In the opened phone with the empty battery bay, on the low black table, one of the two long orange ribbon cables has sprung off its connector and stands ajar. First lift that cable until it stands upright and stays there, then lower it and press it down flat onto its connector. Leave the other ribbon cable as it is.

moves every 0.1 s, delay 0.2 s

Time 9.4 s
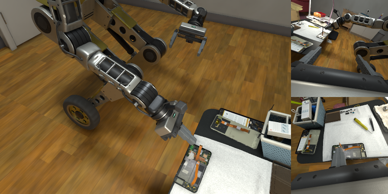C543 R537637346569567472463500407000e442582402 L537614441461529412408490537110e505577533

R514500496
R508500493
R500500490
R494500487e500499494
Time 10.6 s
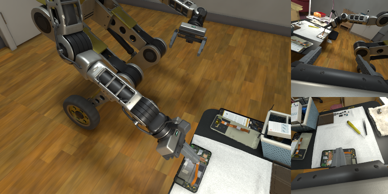C543 R535642329569566473463500407000e445580388 L537614441461529412408490537110e505577533

R493521489
R494522491
R496522494
R498519496
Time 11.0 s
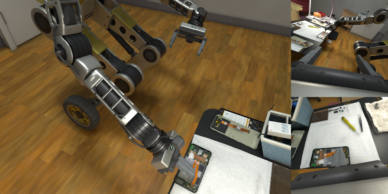C543 R532650324570566473463500407000e447577381 L537614441461529412408490537110e505577533

R499515498
R499511500
R499508500
R499506501
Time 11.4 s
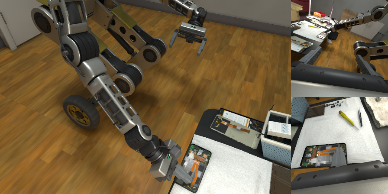C543 R531657323570566472463500407000e454576379 L537614441461529412408490537110e505577533

hold
R499505502
hold
hold
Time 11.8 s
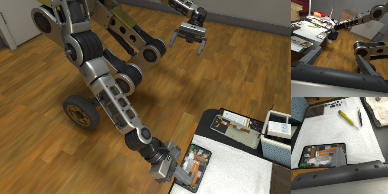C543 R531657323570566472463500407000e455575379 L537614441461529412408490537110e505577533

R497498503
R495489505501500502540
R492477507501500501540
R489469510500499500540
